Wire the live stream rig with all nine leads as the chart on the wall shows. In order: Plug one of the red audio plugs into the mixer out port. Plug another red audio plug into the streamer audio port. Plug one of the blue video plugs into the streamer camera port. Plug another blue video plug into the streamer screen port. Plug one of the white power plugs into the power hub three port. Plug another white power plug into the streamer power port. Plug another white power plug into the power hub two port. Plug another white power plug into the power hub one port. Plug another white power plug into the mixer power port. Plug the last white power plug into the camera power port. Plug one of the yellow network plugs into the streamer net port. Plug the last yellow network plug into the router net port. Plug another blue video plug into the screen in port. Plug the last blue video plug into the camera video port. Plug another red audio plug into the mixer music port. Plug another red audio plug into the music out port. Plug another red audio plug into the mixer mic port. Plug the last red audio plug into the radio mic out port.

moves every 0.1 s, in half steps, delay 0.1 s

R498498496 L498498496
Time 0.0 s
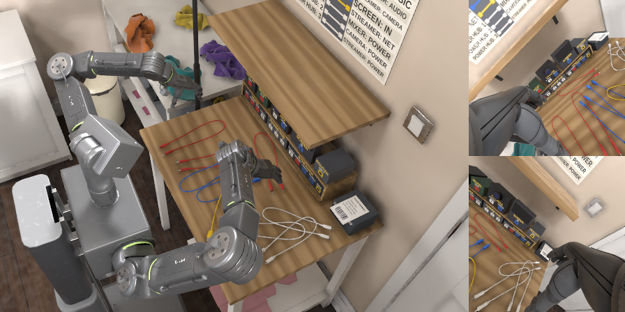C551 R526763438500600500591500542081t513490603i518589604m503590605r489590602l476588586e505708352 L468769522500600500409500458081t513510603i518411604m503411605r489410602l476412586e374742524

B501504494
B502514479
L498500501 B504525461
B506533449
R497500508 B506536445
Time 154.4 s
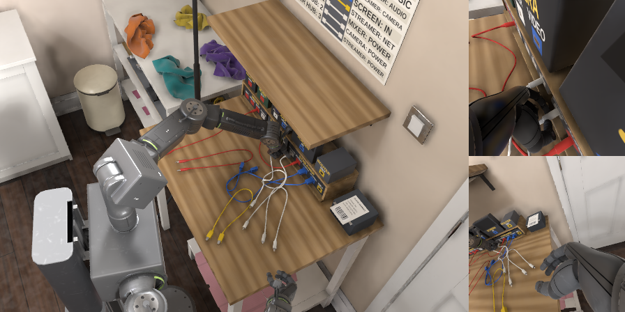C551 R538800382459547578589540522018t513524605i520555605m506554606r492534555l482533550e499765276 L563840522565571473534441426002t513471590i515451593m506462552r492463546l482465542e471772508

Li502510495
Lt500496498
Li501509495
L498498496
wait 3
L498496496i501508496
Lt500498500i500503499
Lt500501500i500499500
hold
Lt500502500i500499500
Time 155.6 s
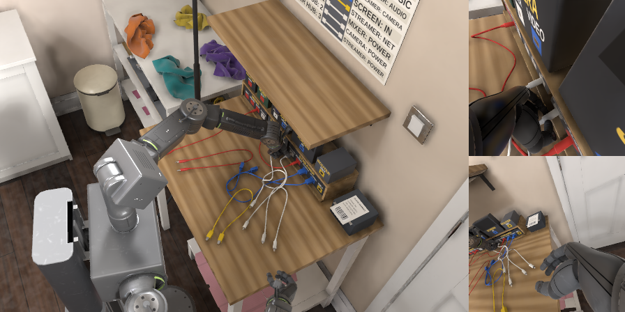C551 R538800382459547578589540522018t513524605i520555605m506554606r492534555l482533550e498765276 L563840522565571473533441426004t513472590i515449593m506462552r492463546l482465542e471772508

Lt500503500i500499500
Lt500505500i500496499
Lt500503500i499495498m500501504r500501501l500501501
Lt501502500m500501505r500501504l500502504
Lt501500501i499499500m500500505r500502507l500501503
Lm499500505r500501504l501501505
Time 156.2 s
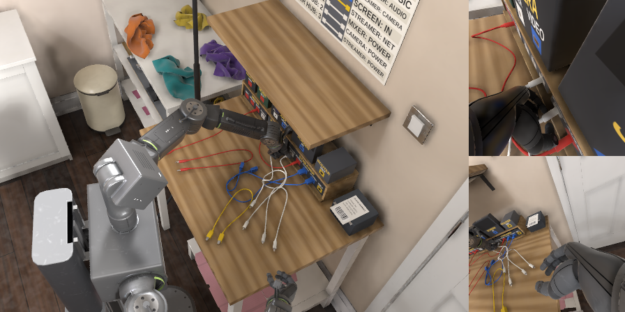C551 R538800382459547578589540522018t513524605i520555605m506554606r492534555l482533550e499765276 L564840521565571473533442426010t514476590i514444591m506463556r492464549l482467545e471772508

L494494501i500501500m499500505
L489488500m500501504r500500502l500500503
L476474500m500500502
L458462499m500500501l500500501
L438448492r500500501
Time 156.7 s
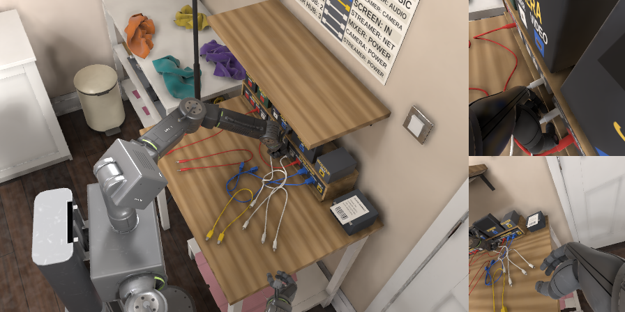C551 R538800382459547578589540522018t513524605i520555605m506554606r492534555l482533550e499765276 L562838522565571474533442426010t514476591i514444592m505463562r492465554l482467549e468770510

L420440482
L411434471r500501501l500500501
L407434462
L421442463
L438456468
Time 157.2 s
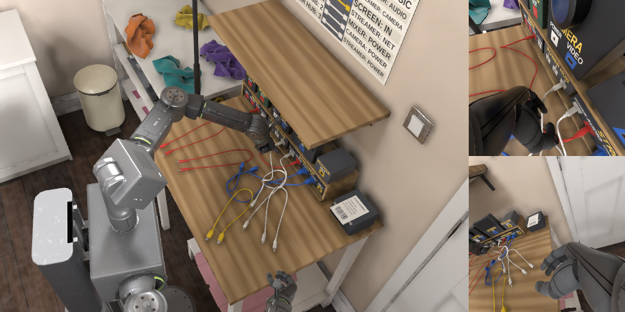C551 R538800382459547578589540522018t513524605i520555605m506554606r492534555l482533550e499765276 L546826517566571474533442426010t514476591i514444592m505463562r492466555l482467550e451765517

L461472480
hold
hold
hold
hold
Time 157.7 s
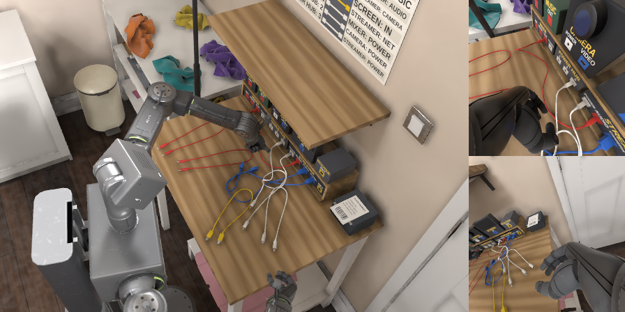C551 R538800382459547578589540522018t513524605i520555605m506554606r492534555l482533550e499765276 L540822514565571474533442426010t514476591i514444592m505463562r492466555l482467550e446764518

L494494487502508499500
L492490471503516497500
L487482445507534491500
L481474421507548486500
L477468401509562481500e461492506
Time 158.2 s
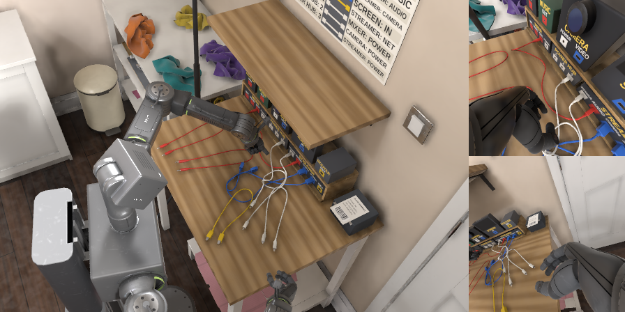C551 R538800382459547578589540522018t513524605i520555605m506554606r492534555l482533550e499765276 L539820507564569466520443421010t514476591i514444592m505463562r492466555l482467550e443764519

L474464389508570479500
L472462381508574477500
L473462379505576476500
L473462377502578475500
L473462377500578474500
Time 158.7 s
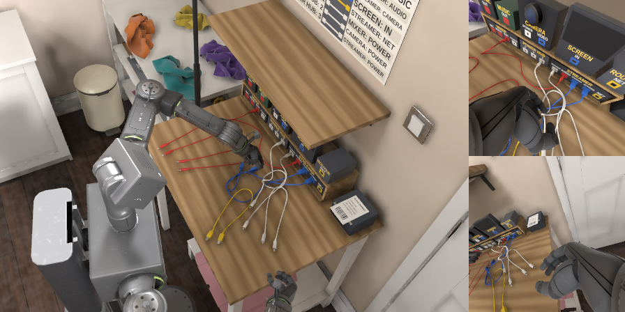C551 R538800382459547578589540522018t513524605i520555605m506554606r492534555l482533550e499765276 L534813484551563442473448419010t514476591i514444592m505463562r492466555l482467550e436763519

L473460377498578475500
L473460377495576474500
L474460376491576475500
L474460376490576476500
L476462380486574478500e532496499
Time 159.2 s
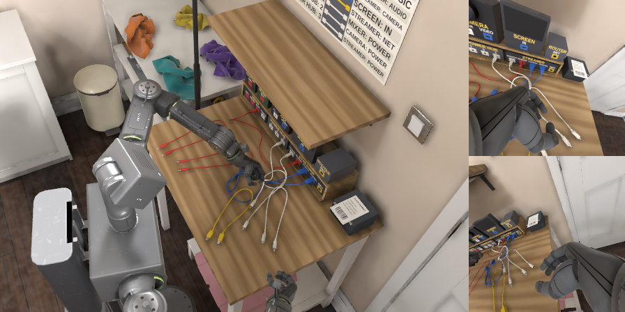C551 R538800382459547578589540522018t513524605i520555605m506554606r492534555l482533550e499765276 L528805460525555420429454446010t514476591i514444592m505463562r492466555l482467550e435763519

L476464389485568480500e540494498
L481472410487554484500
L487478434491540489500
L491486460
L496492480497512497500
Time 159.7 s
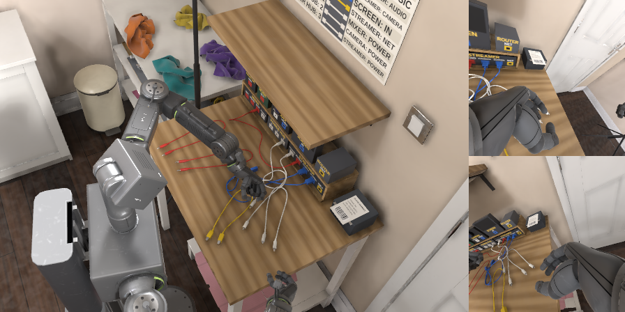C551 R538800382459547578589540522018t513524605i520555605m506554606r492534555l482533550e499765276 L524800443500548412412459477010t514476591i514444592m505463562r492466555l482467550e442762519

hold
hold
hold
hold
B500501500
B498506504
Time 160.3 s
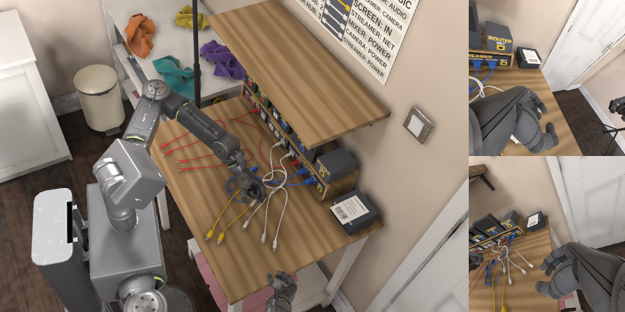C551 R538800382459547578589540522018t513524605i520555605m506554606r492534555l482533550e499765276 L524800442499547412411459480010t514476591i514444592m505463562r492466555l482467550e442762519

B494517511
B489529519
B485541526
B482550532
B479556536
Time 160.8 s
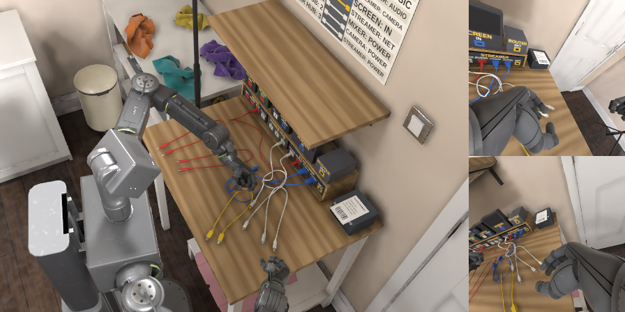C551 R530800401454547576587540528018t513524605i520555605m506554606r492534555l482533550e497765297 L512800460504547412412459474010t514476591i514444592m505463562r492466555l482467550e421762535

B478559539
B477559539
B478557538
B480553535
B483547530
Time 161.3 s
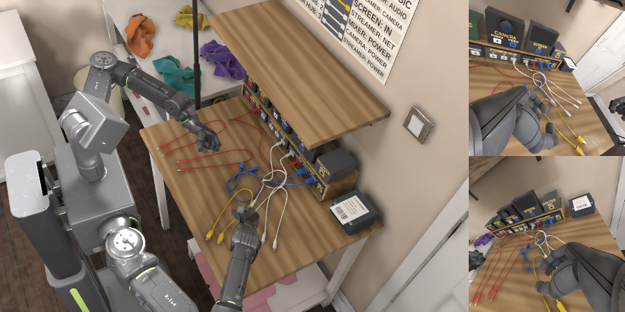C551 R507800443444547569583540539018t513524605i520555605m506554606r492534555l482533550e489765334 L482800498517547413417459462010t514476591i514444592m505463562r492466555l482467550e382762559

B486538524
B490526517
B495513509
hold
hold
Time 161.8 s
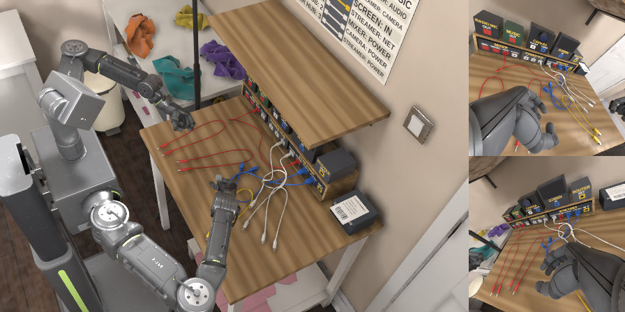C551 R494800461440547565580540545018t513524605i520555605m506554606r492534555l482533550e485765348 L465800515522547415420459457010t514476591i514444592m505463562r492466555l482467550e366762567

hold
hold
hold
hold
hold
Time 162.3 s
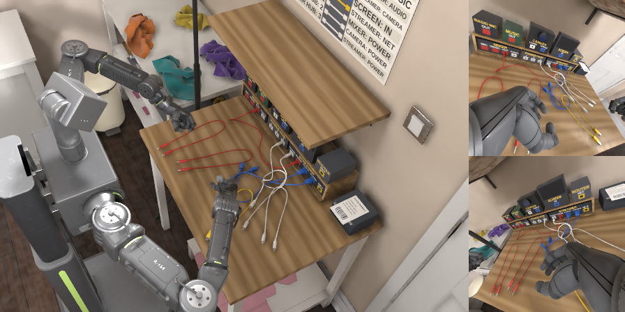C551 R495800461440547565580540545018t513524605i520555605m506554606r492534555l482533550e485765348 L466800514522547415420459457010t514476591i514444592m505463562r492466555l482467550e366762567

R500500500
R502504510496504495500t500497500i500502500m500503500
R507512525490512491500
R519526553481522482500i500502500
R531540582472534475500
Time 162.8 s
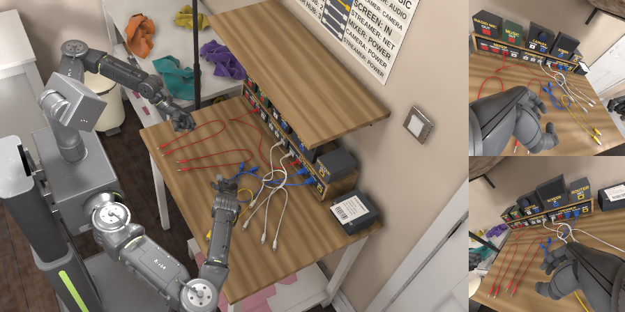C551 R496801463443550565582540541022t513522605i520556605m506557606r492534555l482533550e488765351 L466800514522547415420459457010t514476591i514444592m505463562r492466555l482467550e366762567

R543550610462542468500
R551554628457550462500
R556558639452552460500
R555560646449552459500e550496746
R554564649447548462500e520462768
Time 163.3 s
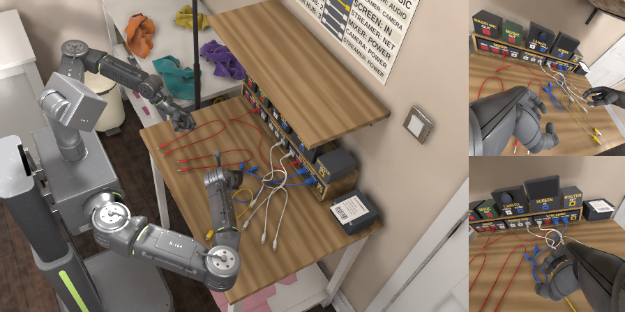C551 R506813484473576559596528507024t513521605i520557605m506557606r492534555l482533550e503768386 L466800514522547415420459457010t514476591i514444592m505463562r492466555l482467550e366762567

R552564645444546466500e486438779
R550566631445540469500e451438763 Le503494503
R544566612454534474500e425462735
R532564580467524479500e428494671
R522562550479516487500e441522615
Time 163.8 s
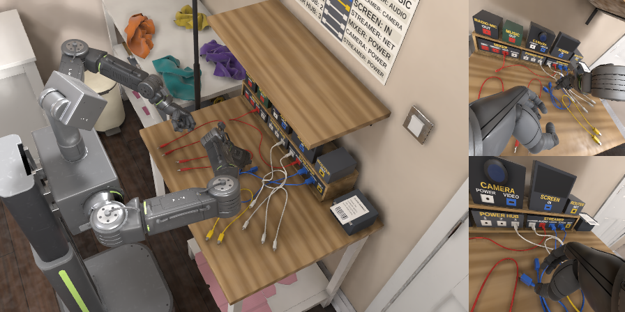C551 R517828510502595531597506475024t513521605i520557605m506557606r492534555l482533550e496760433 L466800515522547415420459457010t514476591i514444592m505463562r492466555l482467550e366762567

R510552524490508491500
R503542507
R500526500
hold
hold
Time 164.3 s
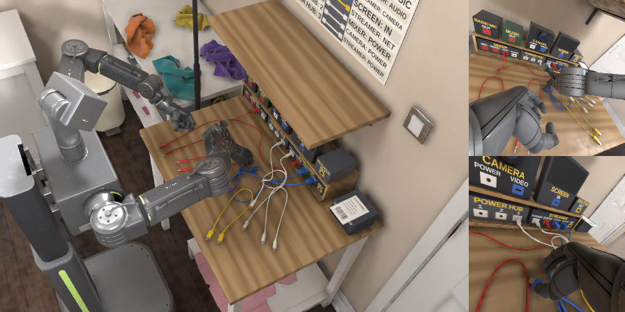C551 R519837514508597525595500470024t513521605i520557605m506557606r492534555l482533550e491764441 L466800514522547415420459457010t514476591i514444592m505463562r492466555l482467550e366762567

hold
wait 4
R500500496
hold
hold
hold
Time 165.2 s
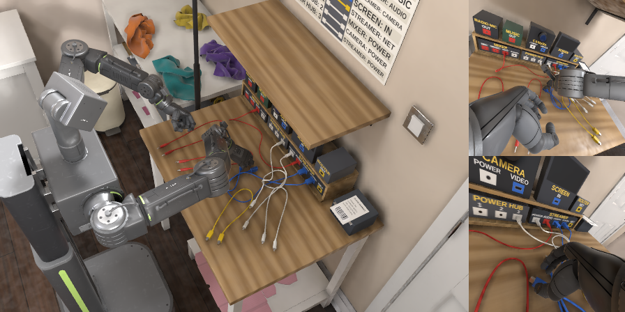C551 R519838514508597525595500470024t513521605i520557605m506557606r492534555l482533550e491764441 L466800514522547415420459457010t514476591i514444592m505463562r492466555l482467550e366762567

hold
R497504499
R497512499503498501500
R497520499
R498526496
R498524496
R498518496
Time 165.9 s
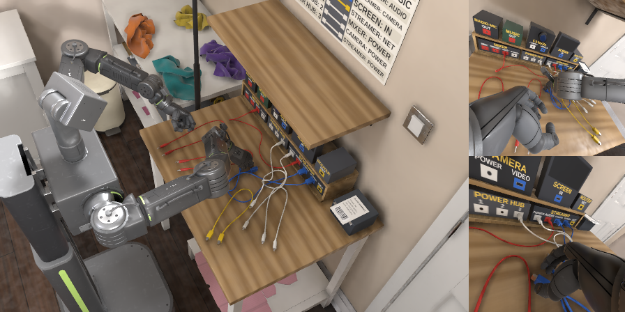C551 R519841514507596526596501471024t513521605i520557605m506557606r492534555l482533550e491767441 L466800514522547415420459457010t514476591i514444592m505463562r492466555l482467550e366762567

R499512498
hold
hold
hold
hold
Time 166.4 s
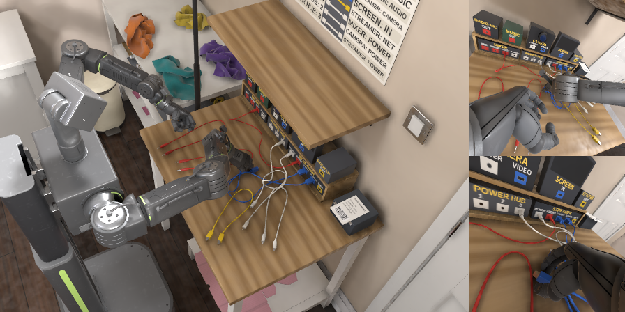C551 R519843514507596526596501471024t513521605i520557605m506557606r492534555l482533550e491768441 L466800514522547415420459457010t514476591i514444592m505463562r492466555l482467550e366762567

Rt500506500i500495500m500494500
hold
Rt500506500i500495500m500494500
Rt500505500i500495500m500494500
Rt500505500i500495500m500494500
Rt500501500i500495500m500499500
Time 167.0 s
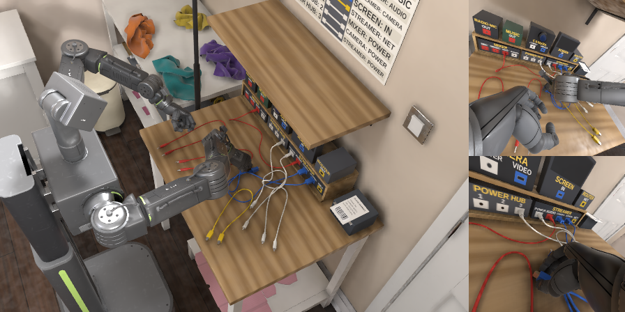C551 R519843514507596526596501471010t513527605i520550606m506550606r492534555l482533550e491768441 L466800514522547415420459457010t514476591i514444592m505463562r492466555l482467550e366762567

R498498496t500503499i500497500m499498499
Rt500508498i499497499m499495498
Rt501514496i499496498m499492497r500500498l501500498
Rt501517494i498494497m500491496
Rr500500498
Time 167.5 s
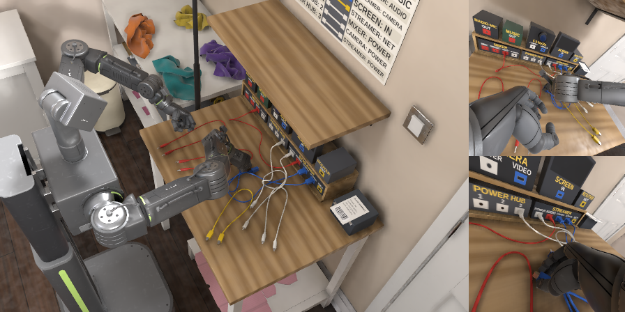C551 R519843514507596526596501471008t513528605i520549606m505549606r492534554l482533549e491768441 L466800514522547415420459457010t514476591i514444592m505463562r492466555l482467550e366762567

Rr500500498l500500498
Rt501515495r500500498
Rr500500498l500500498
hold
Rr500500498l501501498
hold
R499496498
R499492498r500501498l500500498
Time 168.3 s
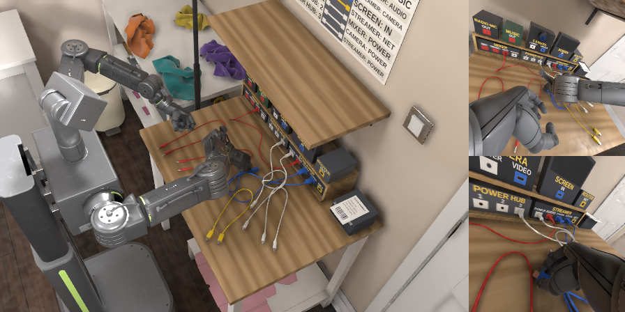C551 R519843514507596526596501471007t513529605i520549605m506549606r492534550l483534545e491768441 L466800514522547415420459457010t514476591i514444592m505463562r492466555l482467550e366762567

R499484498
R498472496
R492460491
R480452480r500501499l500501500
R462456462e519456472 Le503500501
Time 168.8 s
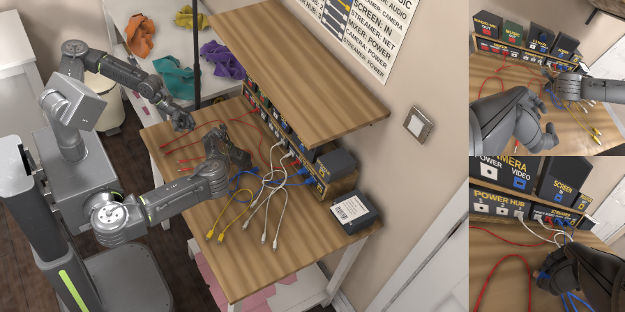C551 R518839514507596526596500471007t513529605i520549605m506549606r492535548l482534543e492765439 L466800514522547415420459457010t514476591i514444592m505463562r492466555l482467550e366762567

R443466444e520450465
R425480428e515440469
R414490417e513448470
R413500416498500501500e510460474
R418508422e504468485
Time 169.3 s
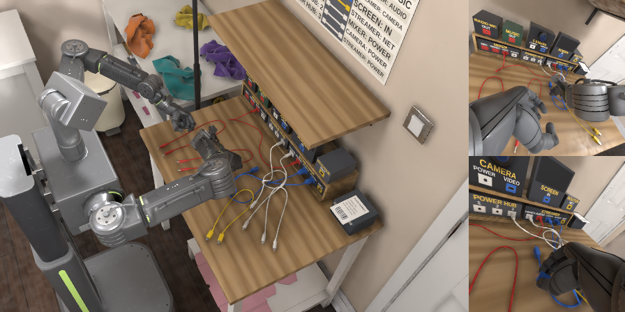C551 R506833502508596526596500471007t513529605i520549605m506549606r492536547l482535543e495754433 L466800514522547415420459457010t514476591i514444592m505463562r492466555l482467550e366762567

R433520435e497476499
R453534453e495496509
R472542471e495514513
R487542484498500501500e498522510
R494534492e498522510
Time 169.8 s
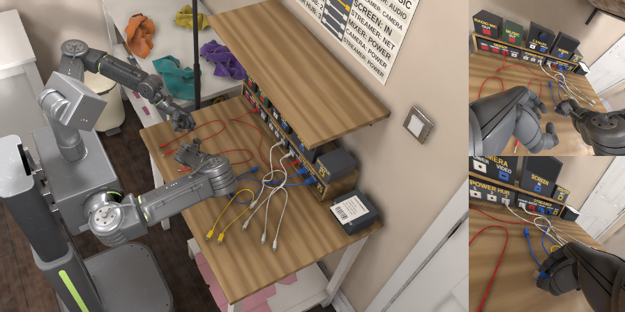C551 R496839493508596526596500471007t513529605i520549605m506549606r492536547l482535543e495753433 L466800514522547415420459457010t514476591i514444592m505463562r492466555l482467550e366762567

R496524495
R498514496
hold
hold
hold
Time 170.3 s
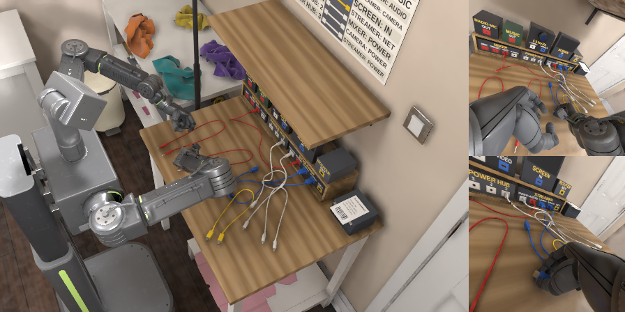C551 R495843492508596525596500471007t513529605i520549605m506549606r492536547l482535543e495755434 L466800514522547415420459457010t514476591i514444592m505463562r492466555l482467550e366761567

hold
Rt500507498i500497499m499495498
Rt499500500i500499500m500499500
Rt500499500i500501500m500501500
Rt500499500i500502500m500502500
Rt500499500i500503500m500503500
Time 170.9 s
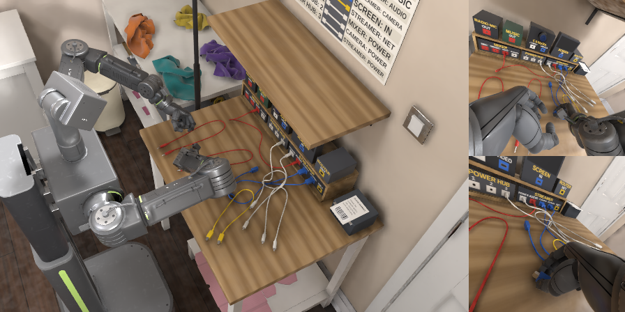C551 R495843492507596525596500471011t513527605i520549605m506550607r492536547l482535543e495756434 L466800514522547415420459457010t514476591i514444592m505463562r492466555l482467550e366761567

Rt500498500i500503500m500503500
Rt500494499i500507500m500508499r500500502l500500502
Ri500505500m499506499r500499503l500499503
Rt500497499r500497504l500498505
Rt500499500i500501500r500499505
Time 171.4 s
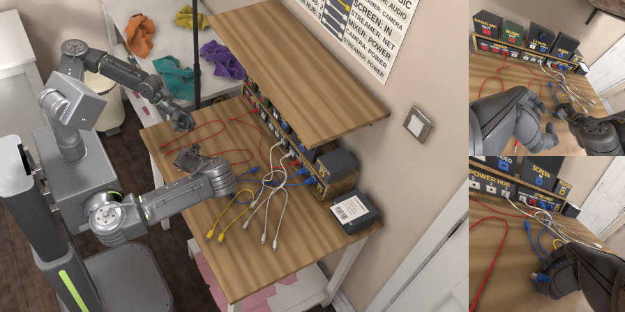C551 R495843492507596525596500471023t513521604i520556605m506557606r492535550l482534545e495756434 L466800514522547415420459457010t514476591i514444592m505463562r492466555l482467550e366761567

Rl500500502
Rm500499500r500501503l500500501
Rr500500502l500500501
hold
Rl501500501
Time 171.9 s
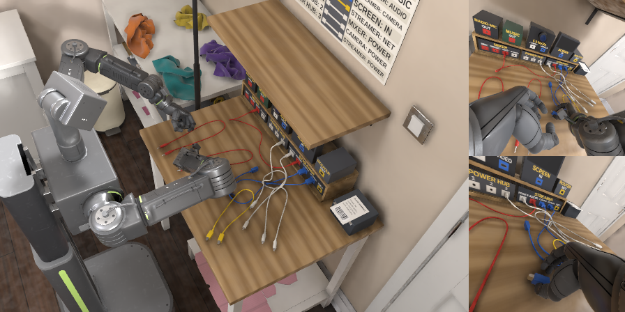C551 R495843492507596525596500471024t512521604i520557605m505557606r492534555l482533549e495756434 L466800514522547415420459457010t514476591i514444592m505463562r492466555l482467550e366761567

Rl501500501
hold
R498496496
R498490496
R499482498
R499472498
R499470498
R499470498
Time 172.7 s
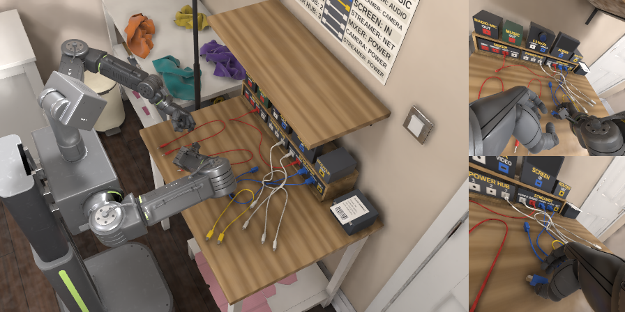C551 R495840492507596525596500471024t512521604i520557605m505557606r492534555l482533550e495753433 L466800514522547415420459457010t514476591i514444592m505463562r492466555l482467550e366761567

R499478498
hold
hold
hold
hold
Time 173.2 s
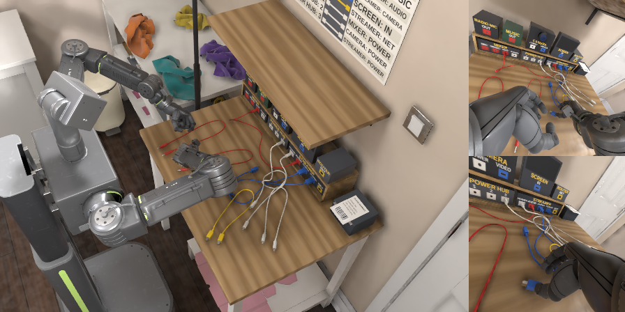C551 R495837492507596525596500471024t512521604i520557605m505557606r492534555l482533550e495752432 L466800514522547415420459457010t514476591i514444592m505463562r492466555l482467550e366761567

B500501501
B499506506
B497515517
B494526529
B491537541
B489545551
